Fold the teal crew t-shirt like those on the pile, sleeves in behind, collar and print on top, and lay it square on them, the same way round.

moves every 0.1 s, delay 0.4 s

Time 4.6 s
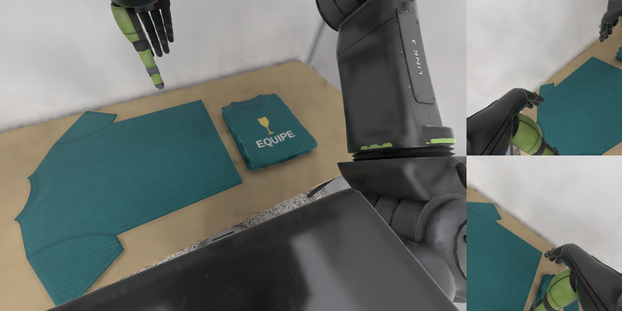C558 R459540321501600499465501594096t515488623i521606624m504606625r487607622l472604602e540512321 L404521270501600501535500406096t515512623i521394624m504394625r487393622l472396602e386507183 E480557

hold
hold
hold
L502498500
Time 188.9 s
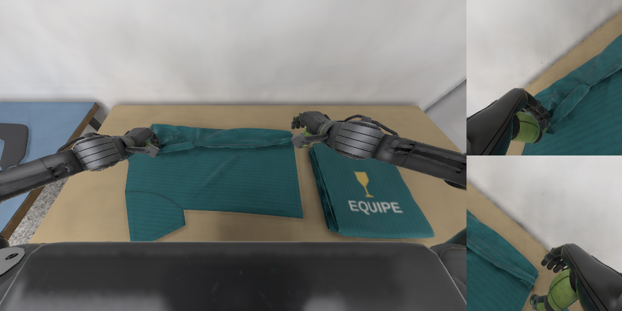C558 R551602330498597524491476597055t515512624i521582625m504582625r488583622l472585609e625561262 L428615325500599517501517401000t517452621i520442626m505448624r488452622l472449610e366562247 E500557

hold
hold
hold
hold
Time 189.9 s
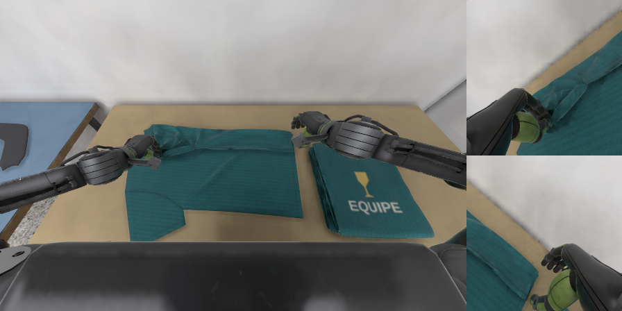C558 R551602330498597524491476597055t515512624i521582625m504582625r488583622l472585609e625561262 L428617322500598521501521402000t517452621i520442626m505448624r488452622l472449610e365562245 E500557

L504481514504500500500e502500510
L504480515504500500500
L505481516505500500500
L505480518505500500500
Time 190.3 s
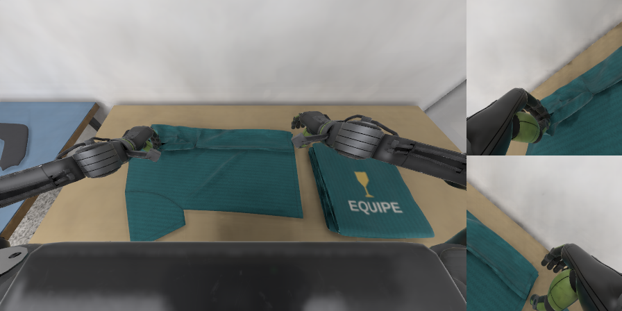C558 R551602330498597524491476597055t515512624i521582625m504582625r488583622l472585609e625561262 L429611327500597526501526403000t517452621i520442626m505448624r488452622l472449610e366562247 E500557

L505480520505500500500
L505481521506500500500
L505481522506500500500
L505480523505500500500
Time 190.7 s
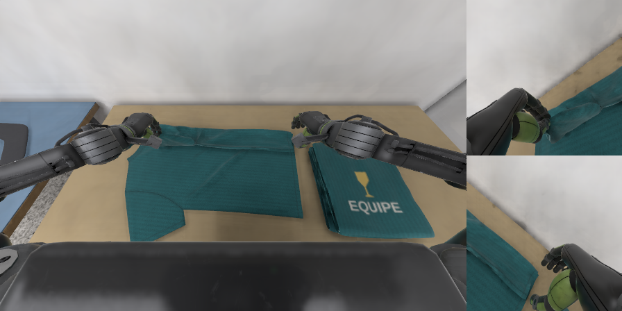C558 R551602330498597524491476597055t515512624i521582625m504582625r488583622l472585609e625561262 L431603334500595532501532405000t517452621i520442626m505448624r488452622l472449610e367563252 E500557

L505480524505500500500
L505480526506500500500
L505482526506500500500
L505484527506500500500i499527488e511502519
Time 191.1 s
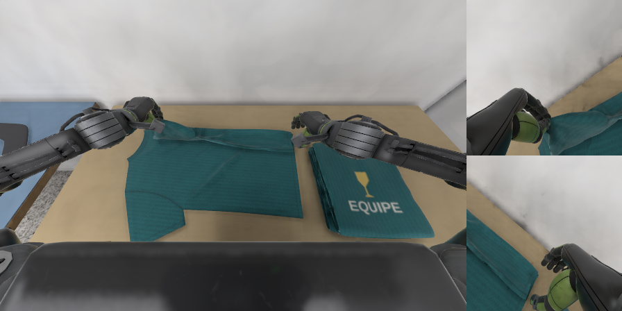C558 R551602330498597524491476597055t515512624i521582625m504582625r488583622l472585609e625561262 L433594344500592539501539408000t517452621i520442626m505448624r488452622l472449610e370566258 E500557

L505487527506500500500e511502518
L505491526505500500500e511503517
L504495525504500500500
L503497525504500500500
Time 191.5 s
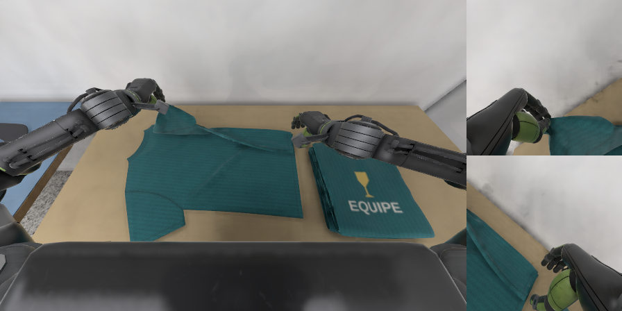C558 R551602330498597524491476597055t515512624i521582625m504582625r488583622l472585609e625561262 L436586355500589546500546411000t517452621i520442627m505448624r488452622l472449610e374568267 E500557

L503499524503500500500
L503499523502500500500
L503500522
L502501521502500500500
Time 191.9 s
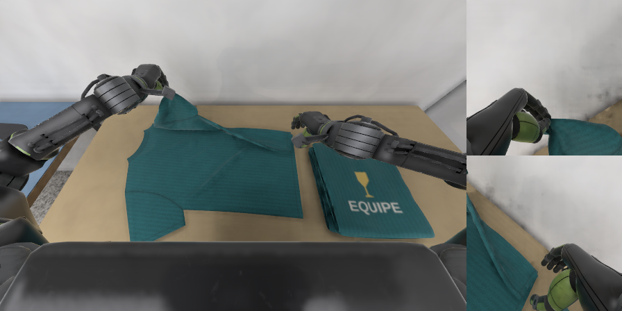C558 R551602330498597524491476597055t515512624i521582625m504582625r488583622l472585609e625561262 L438582368500585552500552415000t517452621i520442627m505448624r488452622l472449610e378569274 E500557

L502502519
L502503517
L502503516501500500500
L501503513
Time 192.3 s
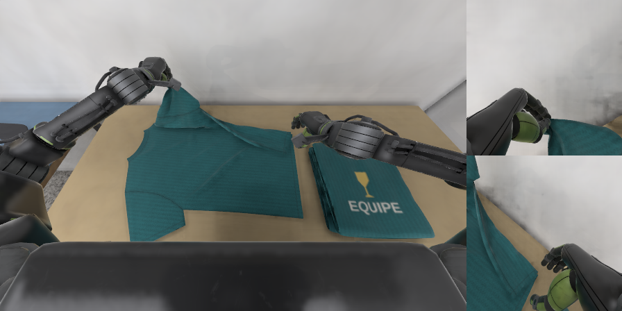C558 R551602330498597524491476597055t515512624i521582625m504582625r488583622l472585609e625561262 L439582379500584554500554416000t517452621i520442627m505448624r488452622l472449610e383571280 E500557

L500501507501500500500
hold
hold
hold
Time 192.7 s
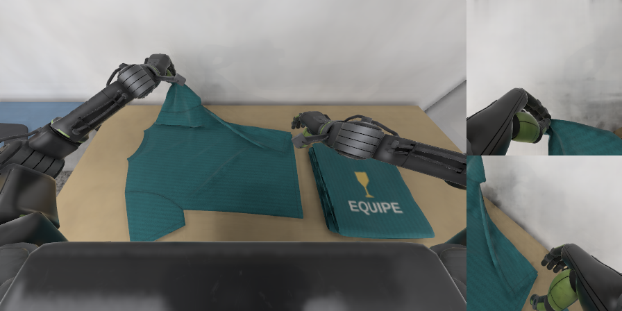C558 R551602330498597524491476597055t515512624i521582625m504582625r488583622l472585609e625561262 L440584387500583555500555417000t517452621i520442627m505448624r488452622l472449610e388573284 E500557

L500499499
hold
hold
hold
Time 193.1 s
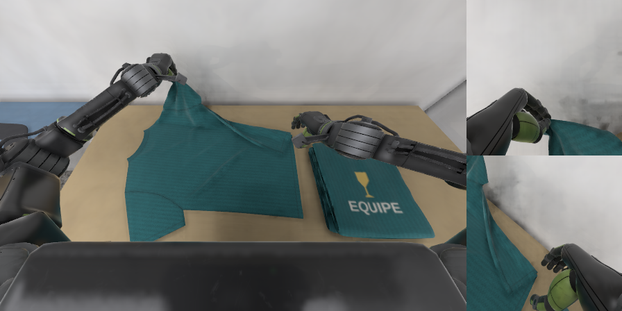C558 R551602330498597524491476597055t515512624i521582625m504582625r488583622l472585609e625561262 L440584389500583556500556417000t517452621i520442627m505448624r488452622l472449610e389573285 E500557

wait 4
L500499494
L500498489
L499498487e494496495
L499499486499500500500
L499499485
L500499484499500500500
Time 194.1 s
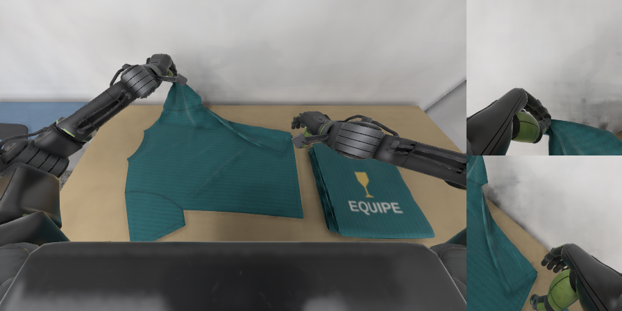C558 R551602330498597524491476597055t515512624i521582625m504582625r488583622l472585609e625561262 L440584388500583556500556417000t517452621i520442627m505448624r488452622l472449610e388573285 E500557

L500498483499500500500
L499498481499500500500
L499499481499500500500
L499499481499500500500
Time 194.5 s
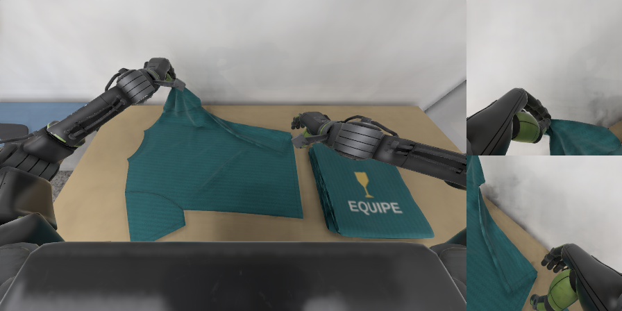C558 R551603330498597524491476597055t515512624i521582625m504582625r488583622l472585609e625561262 L440585382500583555500555417000t517452621i520442627m505448624r488452622l472449610e385573282 E500557

L499499480498500500500
L499500479497500500500
L499502478497500500500
L499503478497500500500
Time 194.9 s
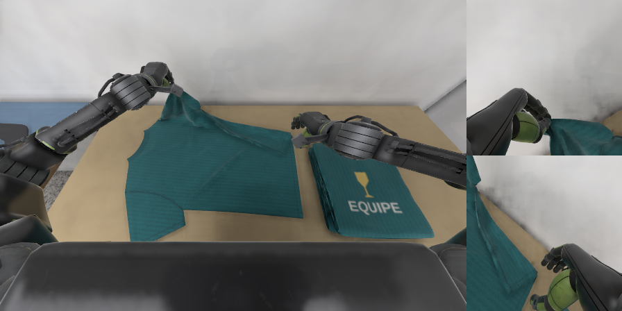C558 R551603330498597524491476597055t515512624i521582625m504582625r488583622l472585609e625561262 L440585374500584554500554416000t517452621i520442627m505448624r488452622l472449610e382572278 E500557

L499505477497500500500
L498507477496500500500
L498510477496500500500e492495489
L499511478496500500500
